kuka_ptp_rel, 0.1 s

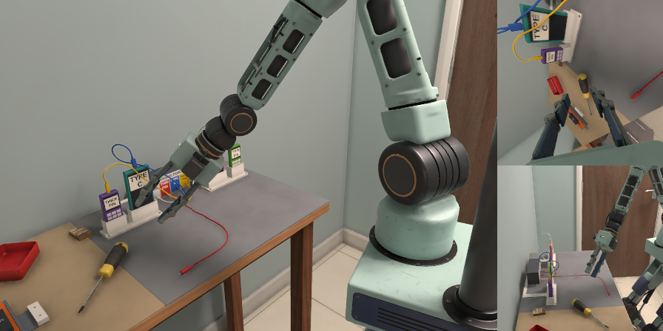R joints 34 21 41 131 -46 -10 110, 549 111 137, 60 35 -72, -64 -32 -70, 50. Torso joints 325. Camera -30 671 574, 47 -78 -41, -87 -49 -4

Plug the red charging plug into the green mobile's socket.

PTP_REL {A1 6.76, A2 3.83, A3 7.30, A4 0.20, A5 -2.08, A6 3.30, A7 3.42}
